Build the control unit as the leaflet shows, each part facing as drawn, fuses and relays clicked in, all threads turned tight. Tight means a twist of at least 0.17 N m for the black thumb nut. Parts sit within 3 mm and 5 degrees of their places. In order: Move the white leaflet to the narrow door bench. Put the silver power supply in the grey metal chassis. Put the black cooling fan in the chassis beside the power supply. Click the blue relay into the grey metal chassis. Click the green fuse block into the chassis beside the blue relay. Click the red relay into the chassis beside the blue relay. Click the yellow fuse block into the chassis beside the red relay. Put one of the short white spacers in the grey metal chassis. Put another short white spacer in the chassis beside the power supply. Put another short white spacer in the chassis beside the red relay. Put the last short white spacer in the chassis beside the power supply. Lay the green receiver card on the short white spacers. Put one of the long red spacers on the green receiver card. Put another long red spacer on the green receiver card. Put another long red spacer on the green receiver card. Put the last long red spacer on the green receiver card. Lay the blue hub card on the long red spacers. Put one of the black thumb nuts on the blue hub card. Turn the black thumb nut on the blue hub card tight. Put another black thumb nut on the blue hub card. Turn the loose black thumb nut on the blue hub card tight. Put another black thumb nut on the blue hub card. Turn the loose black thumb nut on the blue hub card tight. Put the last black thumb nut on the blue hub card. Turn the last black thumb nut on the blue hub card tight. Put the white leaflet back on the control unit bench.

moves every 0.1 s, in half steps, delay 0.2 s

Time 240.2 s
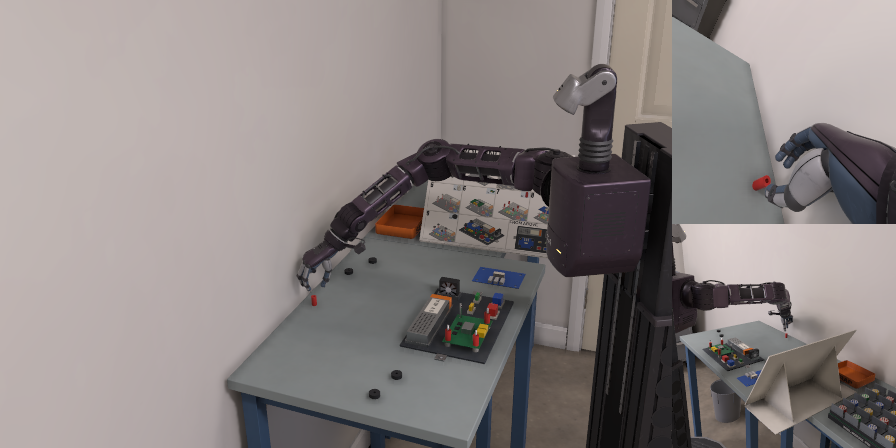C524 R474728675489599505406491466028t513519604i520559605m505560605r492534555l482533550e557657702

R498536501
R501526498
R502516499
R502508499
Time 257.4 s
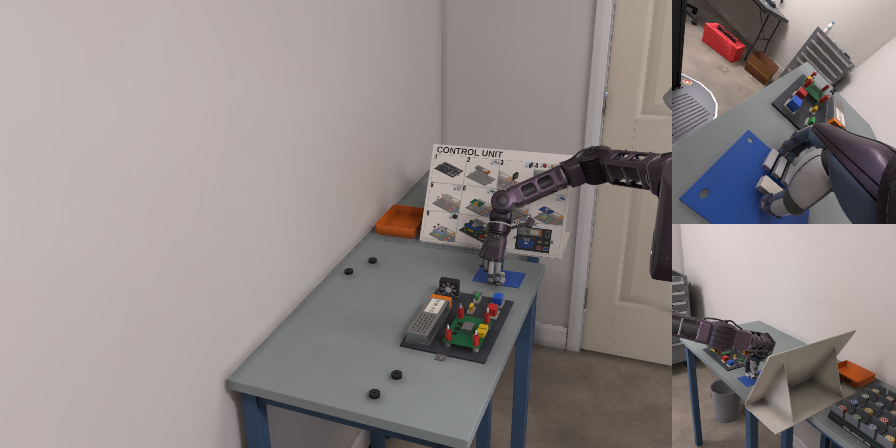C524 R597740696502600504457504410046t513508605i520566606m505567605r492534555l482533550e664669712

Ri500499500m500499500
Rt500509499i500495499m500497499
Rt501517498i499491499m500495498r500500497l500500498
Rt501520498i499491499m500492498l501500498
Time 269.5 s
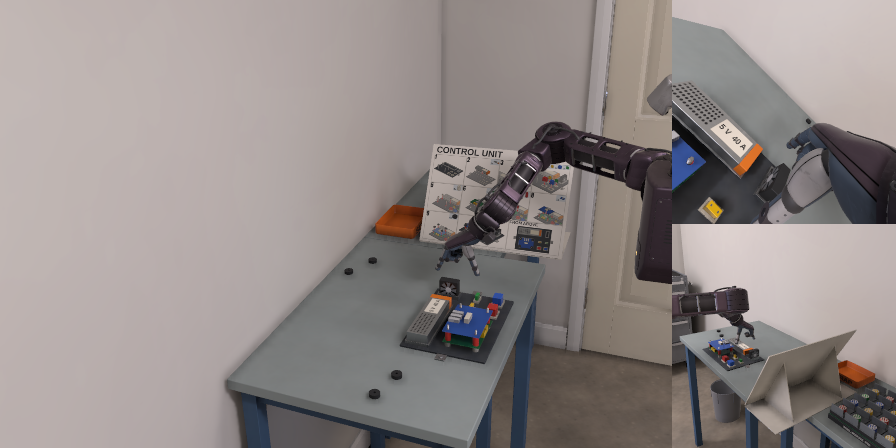C524 R561718665500600500407500537061t513489603i513589604m505536563r492534555l483533550e630649703

B559506539
B558506539
B554506536
B547505531
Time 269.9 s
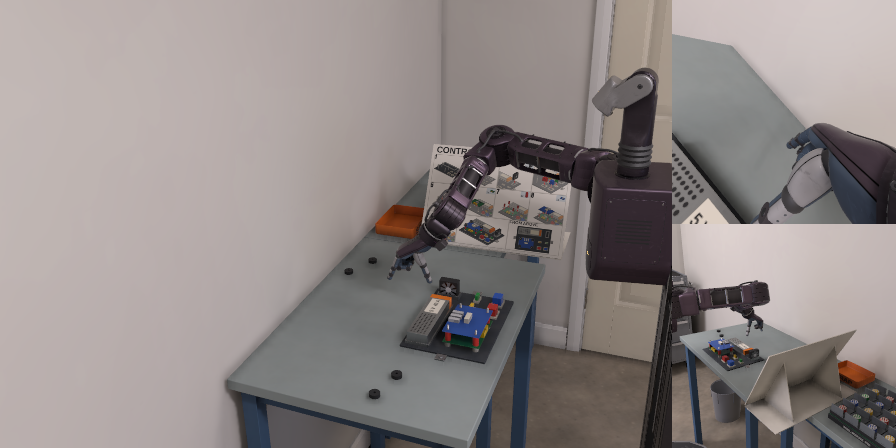C524 R530718658500600500404500526061t513489603i513589604m505536563r492534555l483533550e596649703

B537503524
B526502517
B513501509
hold
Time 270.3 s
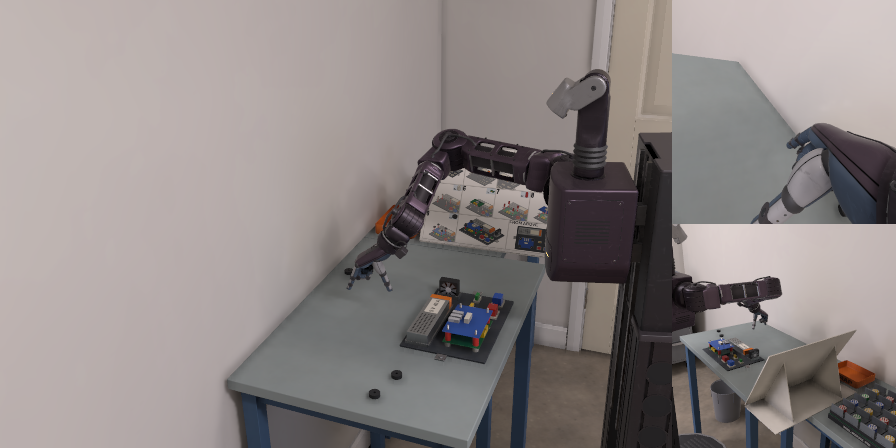C524 R507718650500600500402500518061t513489603i513589604m505536563r492534555l483533550e567649700

hold
hold
hold
R497502497
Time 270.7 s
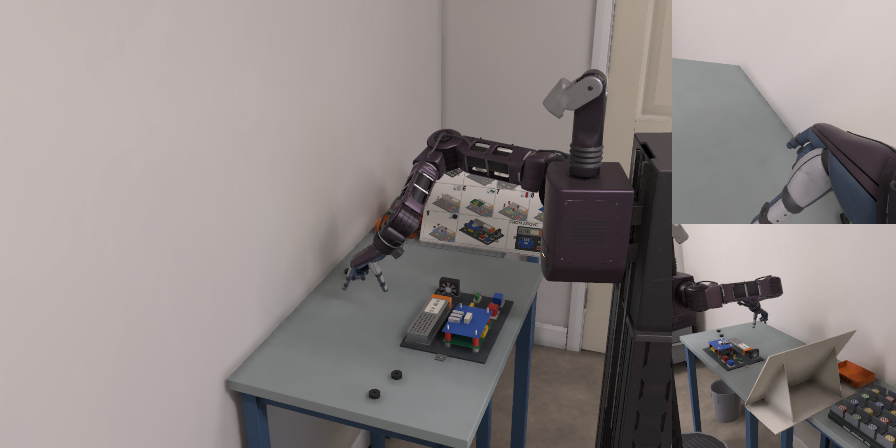C524 R506717649500600500401500517061t513489603i513589604m505536563r492534555l483533550e562649700

hold
hold
R502498501t500501500i500499500
R503500519t500512501i500488501
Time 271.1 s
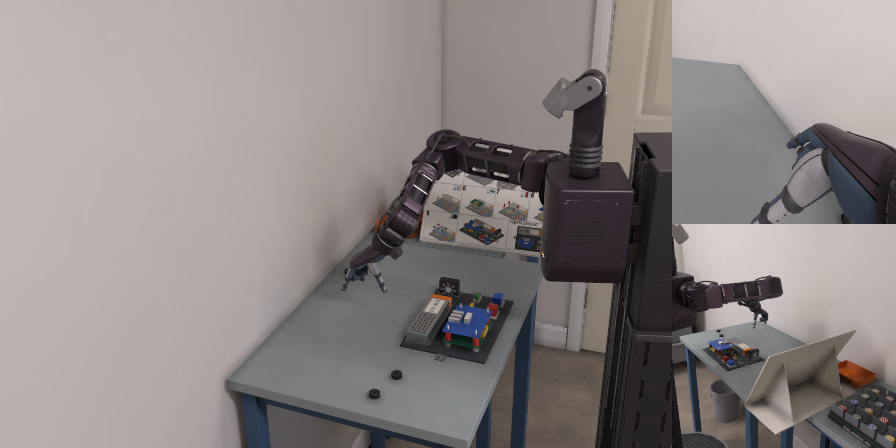C524 R505718649500600500401500517061t513489603i513589604m505536563r492534555l483533550e562649699

R507502543t500513501i500488501
R511504580t500514501i500485501
R514504609t500513500i500486500e565498565
R516506631500498500500t500503500i500496500e579496569
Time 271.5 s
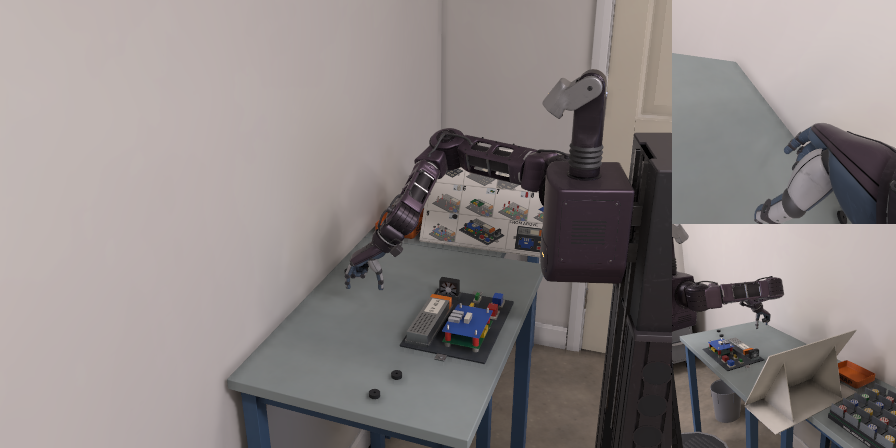C524 R506718655500600500401500517044t513501604i513578605m505536563r492534555l483533550e564649702

R517506635t500509500i500492500m500500498r500500499l500500499e582498564
R516508637t500504500i500497500m500501500r499500500l500499500e580502555
R514506637t500503500r500500501e575500545
R516506637502498501500t500501500i500497500m500500501r500500501
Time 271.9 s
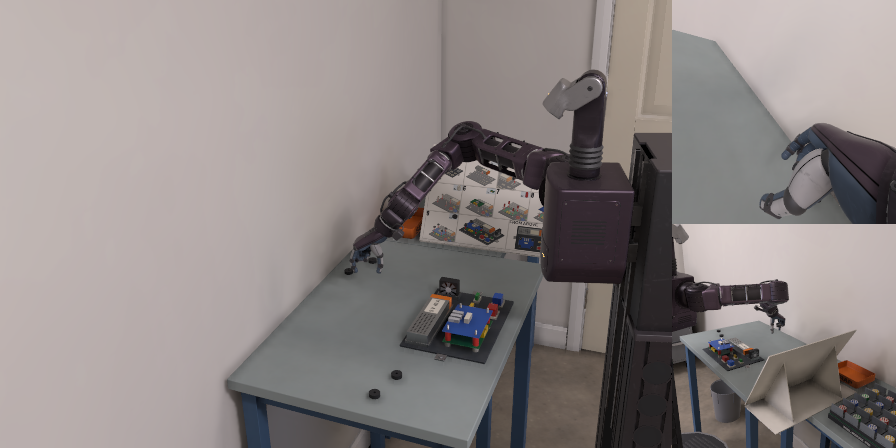C524 R509720681500600500401500516028t513511605i513566605m505536562r492534555l482533550e579649715

R516506637t500508499i501490499m500500499r500500499l500500499e566516533
R517510635t500504500i500496500m500499500r500500499l500501500
R514514630t500499500i500503500r500500501
R511522611m500500501r500500501
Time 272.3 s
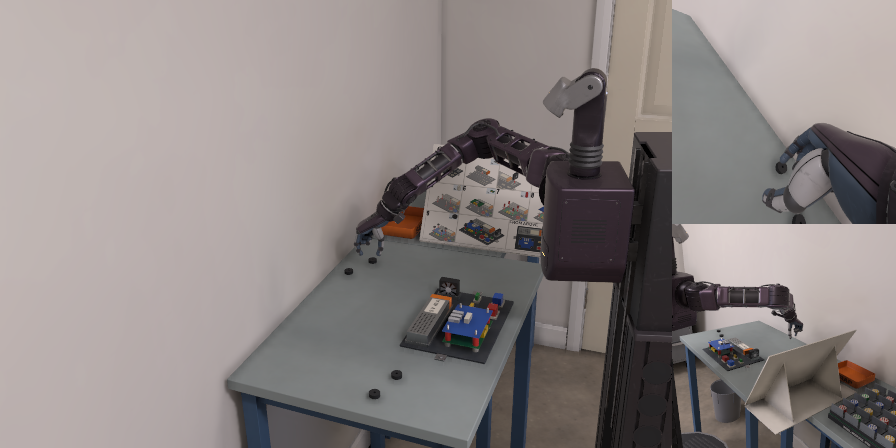C524 R511721708500600500401500515019t513516604i513559605m505537562r492534555l482532550e592651723

R510530586502498501500
R508534554t500499500
R505532526
R502520509
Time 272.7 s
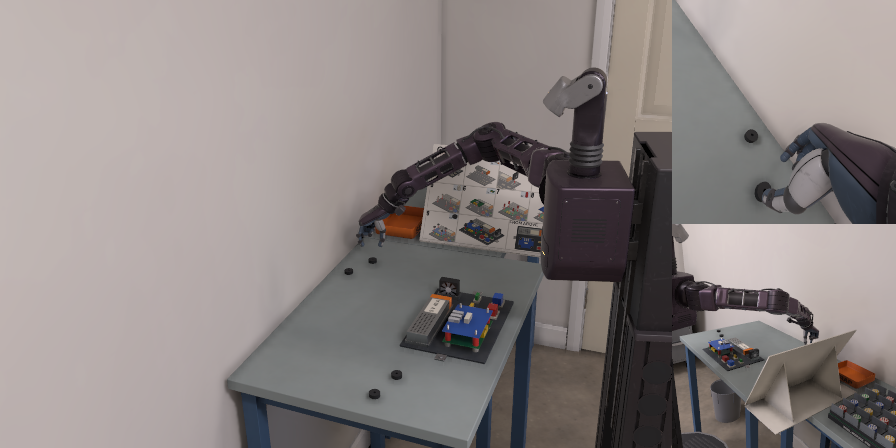C524 R513726729500600500401500515024t513513605i513564605m505536563r492534556l482533550e597654725

hold
R501500496500500500500
R501498496
hold
hold
